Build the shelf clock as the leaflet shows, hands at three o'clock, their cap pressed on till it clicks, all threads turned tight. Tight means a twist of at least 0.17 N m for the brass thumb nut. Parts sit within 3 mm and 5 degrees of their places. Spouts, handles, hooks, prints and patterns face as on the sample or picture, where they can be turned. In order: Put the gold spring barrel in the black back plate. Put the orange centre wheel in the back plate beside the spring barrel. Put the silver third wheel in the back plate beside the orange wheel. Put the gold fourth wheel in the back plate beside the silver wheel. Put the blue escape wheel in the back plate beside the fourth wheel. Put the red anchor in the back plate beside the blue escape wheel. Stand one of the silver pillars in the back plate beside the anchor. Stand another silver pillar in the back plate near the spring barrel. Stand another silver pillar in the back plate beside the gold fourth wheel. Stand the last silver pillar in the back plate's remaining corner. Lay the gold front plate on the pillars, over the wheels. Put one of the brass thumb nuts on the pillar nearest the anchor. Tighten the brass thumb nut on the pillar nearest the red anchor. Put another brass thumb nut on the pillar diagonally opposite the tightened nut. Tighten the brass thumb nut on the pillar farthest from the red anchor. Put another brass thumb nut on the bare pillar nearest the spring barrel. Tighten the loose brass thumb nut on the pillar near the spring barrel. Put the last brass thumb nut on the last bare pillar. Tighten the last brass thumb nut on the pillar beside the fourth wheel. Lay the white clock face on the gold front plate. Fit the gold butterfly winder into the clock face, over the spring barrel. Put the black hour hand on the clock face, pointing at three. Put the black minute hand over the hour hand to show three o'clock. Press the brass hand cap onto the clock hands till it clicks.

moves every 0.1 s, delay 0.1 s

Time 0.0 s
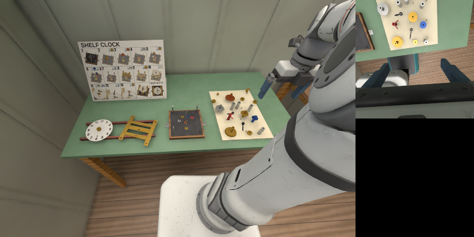C553 R592593343500600499600500500110e541514267

hold
R494505500
R486513501500500500460
R475524503500500500460
R467533504500500500460
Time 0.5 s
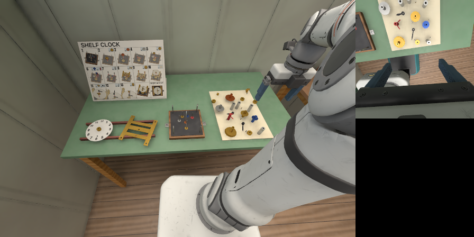C553 R588596343500600499600500500097e541514267

R464541504500500500460
R466545504500500500460
R473549503500500501460
R480551502501500501462
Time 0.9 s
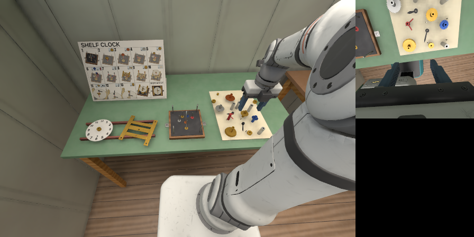C553 R573614345500600499600500500061e541514268

R488545501
R494534501
R498520500
R500508500500500500500
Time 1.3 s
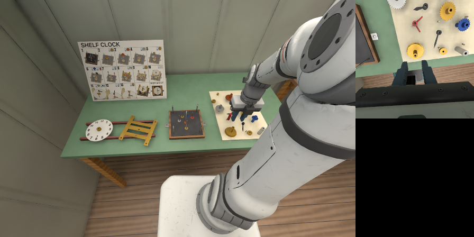C553 R569632345500600499600500500027e544514276

R500501500
hold
R500500500
R500504499
R501511499
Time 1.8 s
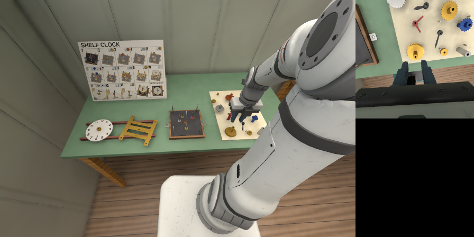C553 R569633345500600499600500500027e544515278

R501519500
R501525500
R501526499
R501523500
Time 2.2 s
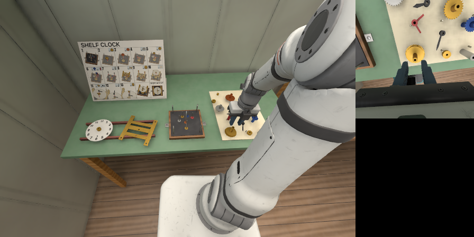C553 R569640345500600499600500500027e546516283

R500519500
R499516500
R500510500
hold
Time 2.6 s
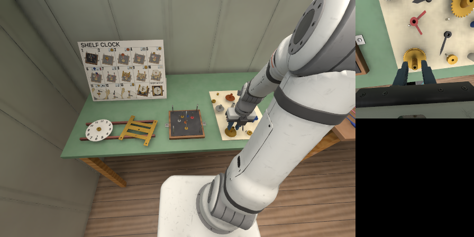C553 R569649345500600499600500500027e549517290

hold
R500500499500500500473
R500500500
hold
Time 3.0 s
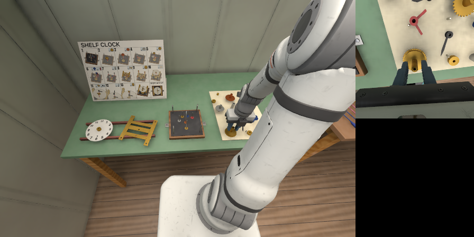C553 R569650345500600499600500500023e549518291

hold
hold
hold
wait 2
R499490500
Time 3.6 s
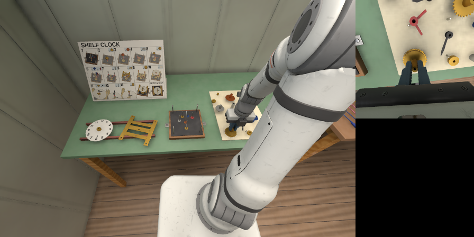C553 R569650345500600499600500500012e549518291

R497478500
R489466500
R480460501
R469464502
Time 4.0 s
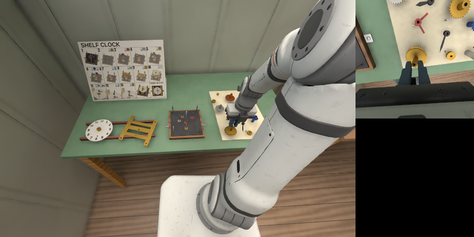C553 R566640345500600499600500500013e546516284

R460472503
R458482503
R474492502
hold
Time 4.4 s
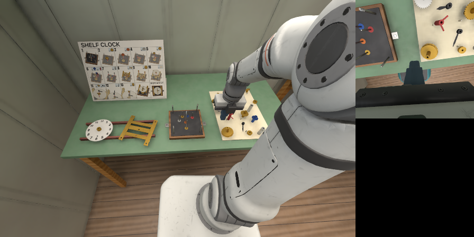C553 R551629346501600499600499500000e541514273

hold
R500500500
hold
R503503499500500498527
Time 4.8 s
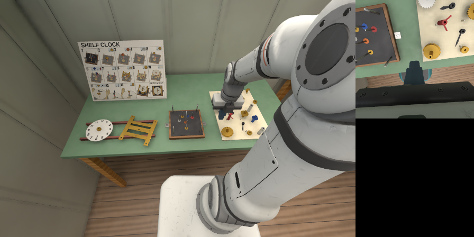C553 R550629346500600499600500500000e540514273

R508508498501500494500
R513515496502500489500
R518520494502500485500
R519521494503500484500
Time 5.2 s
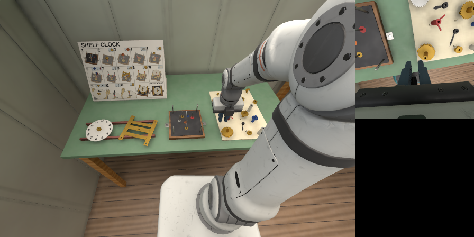C553 R554633345511599501599489500018e540514274

R516517495503500487500
R510511497502500492500
hold
R501501500
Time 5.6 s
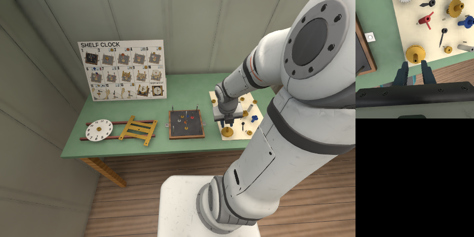C553 R560640343527596504596473499027e540514278

hold
hold
R502505499499500499500
R505511499
R506515500
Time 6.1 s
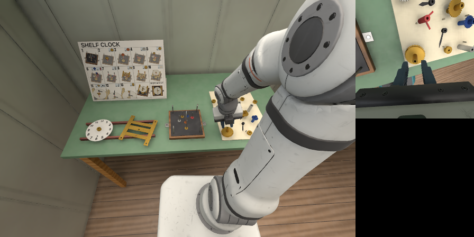C553 R560641343528596504596472499027e540515279

R505515501
R504513501
R503511501
R502507500
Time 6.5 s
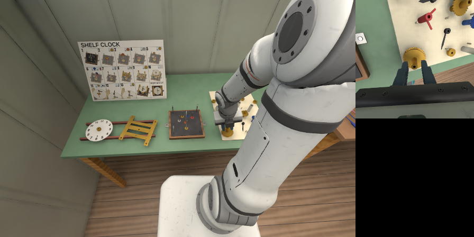C553 R563647343528596503596472499027e541516285

hold
hold
R500499500500500500473
hold
hold
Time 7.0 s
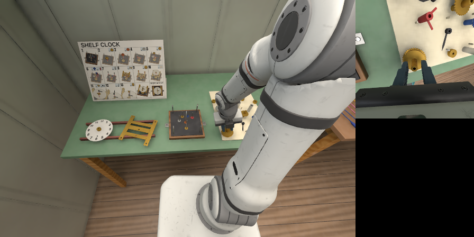C553 R563648344528596503596472499027e541516287

hold
hold
hold
hold
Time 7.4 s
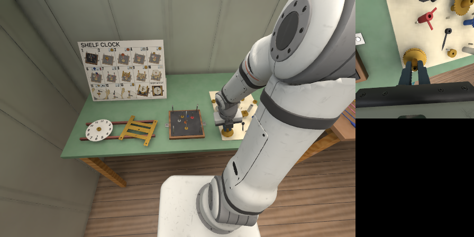C553 R563648344528596503596472499012e541516287

hold
R499489500500500503500
R496477500499500507500
R487464500499500511500
R477458502498500513500
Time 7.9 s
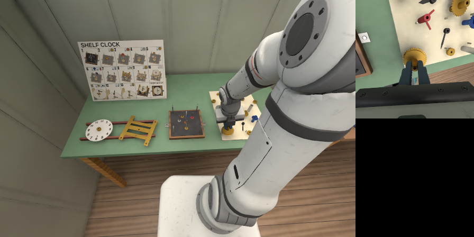C553 R561642343521598503598479499012e541515282

R465462504498499512500
R455471505498499509500
R449481506499500506500
R446487506500500505500
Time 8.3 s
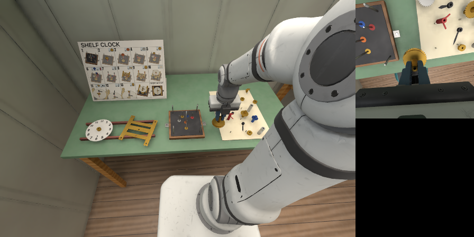C553 R546628345507600500600493501012e540514270

R445491506500500504500
R446492505499500503500
R450494506499500502500
R457496505500500502500
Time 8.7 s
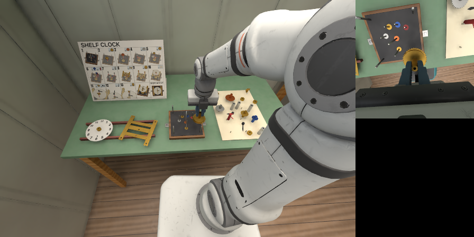C553 R523624347502600499600498501012e538514271

R471504503500500502500
R486511502
R495510501
hold
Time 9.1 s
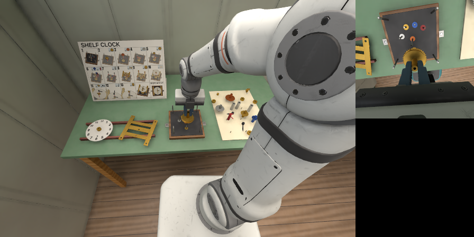C553 R513626349500600499600500501012e536514275

hold
hold
R500503500
R500506500499501500500
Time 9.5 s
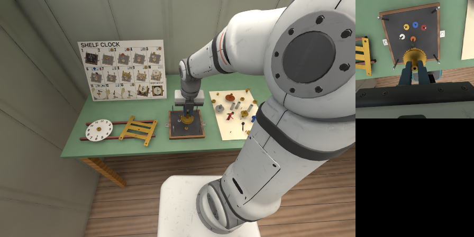C553 R513627349500600499600500501012e535514276

R500508500
R500507501
R500504500
hold
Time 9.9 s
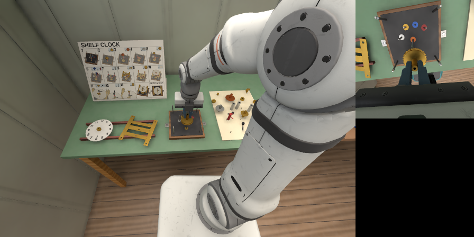C553 R513630349500600498600500500012e535515279

hold
R500506500
R500513500
R501519500
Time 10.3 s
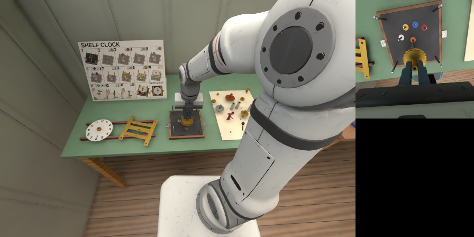C553 R513632349500600499600500500012e534515280

R501521500
R500522500
R500522499
R500518500
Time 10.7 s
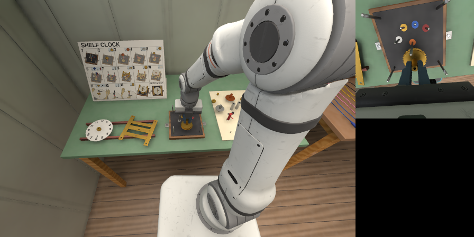C553 R513641349500600498600500500012e532516286

R500513500
R500507500
hold
hold
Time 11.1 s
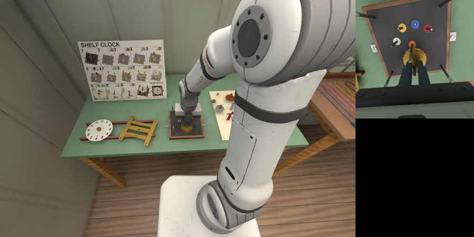C553 R513646349500600499600500500012e531517291

R500500499500500500510
R500500499500500500508
hold
hold
hold
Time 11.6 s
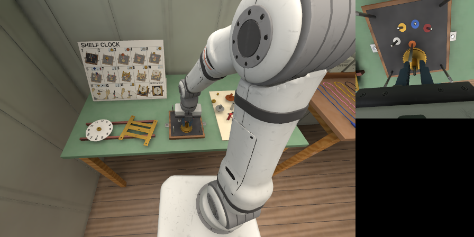C553 R513646349500600499600500500020e531517290

hold
R500489500
R500477501
R502464501
R506457504
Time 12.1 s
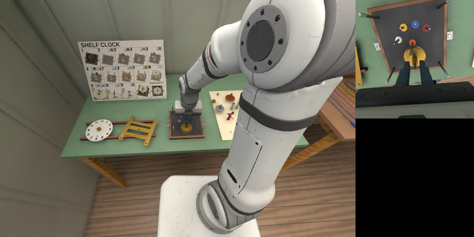C553 R513640349500600499600500500020e532516287

R516463513
R527475522500500500507
R535491529
R539502532
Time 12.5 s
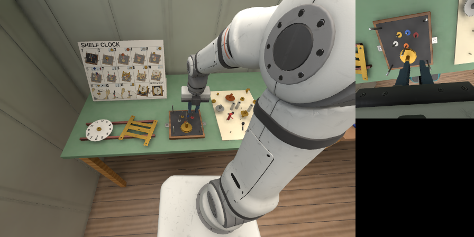C553 R521626355500600499600500500025e536515280

R541508533
R541509534
R541509533
R541509533
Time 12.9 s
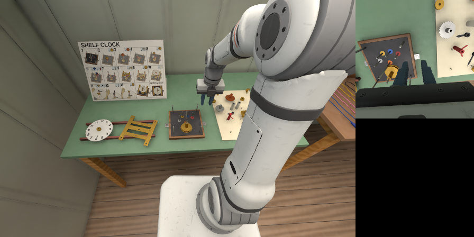C553 R538629369499600498600501500027e538517291

R541509533
R541509533501500499500
R541509533
R541509533
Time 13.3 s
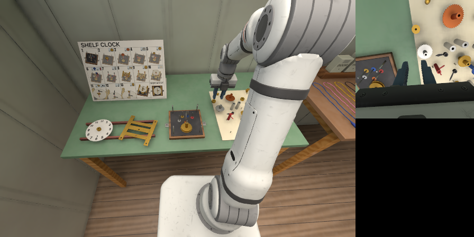C553 R555632383500600499600500500027e544522305

R541509533
R540508533
R538508531
R533509527
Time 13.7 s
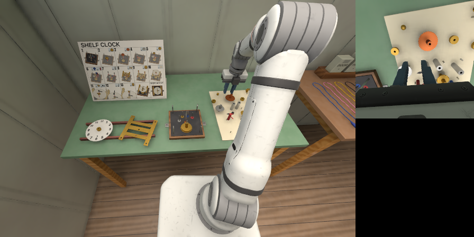C553 R573636397500600499600500500027e552530318

R522512517
R510514508
R503510503
hold
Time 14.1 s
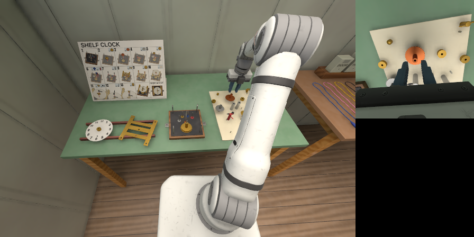C553 R581641404500600499600500500027e557537326

hold
hold
hold
R500508499
R500517499
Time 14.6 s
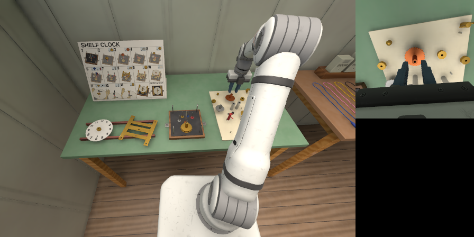C553 R581642404500600499600500500027e557537326

R500520500
R500517500
R500510500
hold
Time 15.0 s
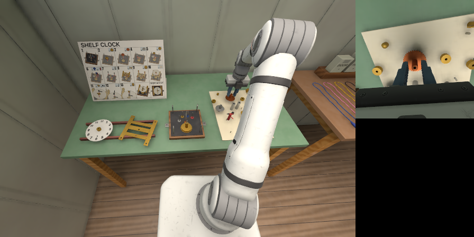C553 R581650404500600499600500500027e558539329

hold
R500499499501500500473
hold
R500500500
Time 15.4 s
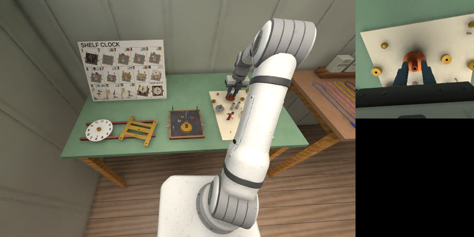C553 R581650403500600500600500500026e558540329

hold
hold
hold
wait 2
R499490499
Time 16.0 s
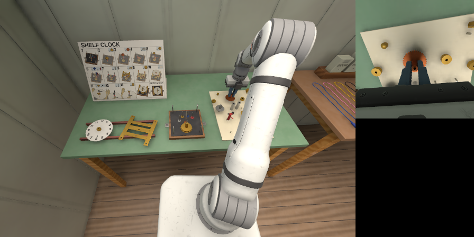C553 R581650404500600500600500500012e558540329

R497479498
R487470491
R476469484
R466474478
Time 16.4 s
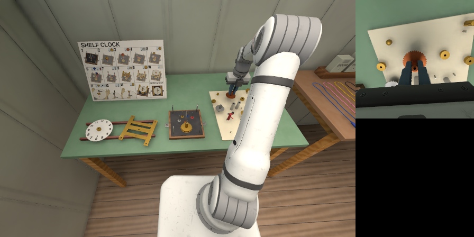C553 R578643402500600500600500500012e556536325

R460481474
R458485472
R457485471
R457485471
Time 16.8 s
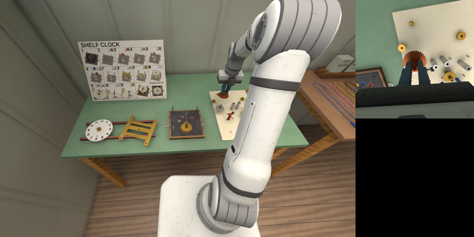C553 R563634392501600500600499500012e548527313

R457486471
R458486472
R458485472
R457485472
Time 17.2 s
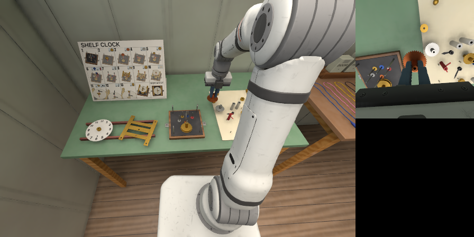C553 R544628380501600500600499500012e541520300

R457485472
R458485472499499501500
R459485473
R462488475
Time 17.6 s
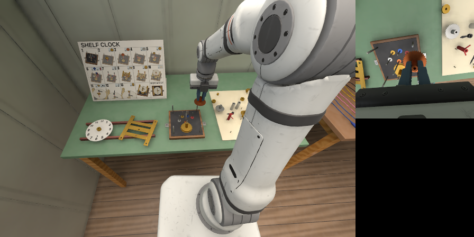C553 R526622368501600500600499500012e536516287

R468491479
R479501487
R489509494
R496509499
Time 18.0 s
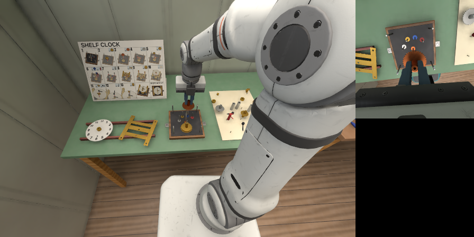C553 R513618359501600500600499501012e535515280

hold
hold
hold
R501503500
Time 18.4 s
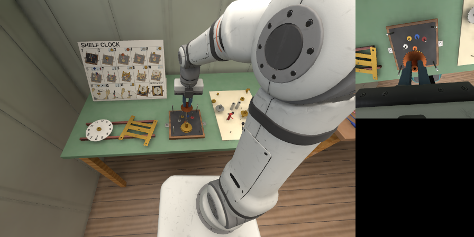C553 R512621358500600499600500501012e534515281

R501507499501500499500
R500510500
R499511500
R500517500
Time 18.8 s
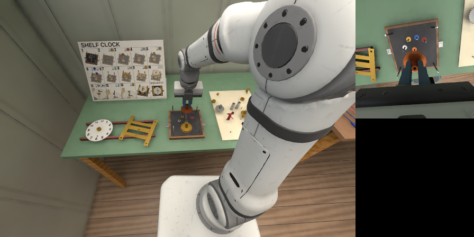C553 R512624358501600500600499501012e534515282

R501522500
R501525500
R500526500
R500527500
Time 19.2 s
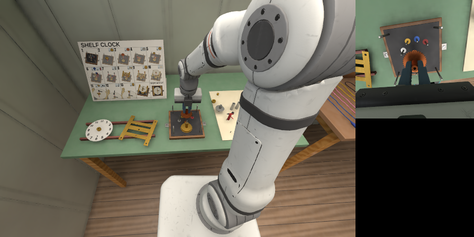C553 R512634358501600500600499501012e532516287

R500526500
R500523499
R500518499
R500509500
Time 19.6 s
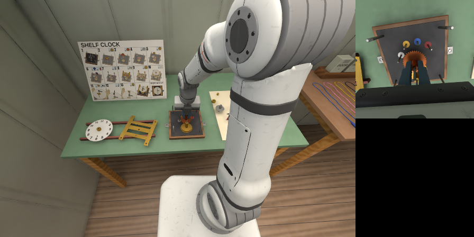C553 R512644358501600500600499501012e530519295

R500503500
hold
hold
R500500500500500500510
R500500500500500500508
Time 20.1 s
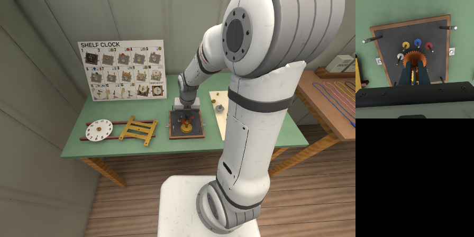C553 R512646358501600500600499501012e530519296

hold
hold
hold
hold
R500488500
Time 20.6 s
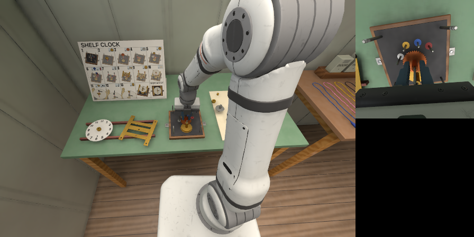C553 R512646358501600500600499501020e530519297

R500474500
R501460499
R502453500
R510460504
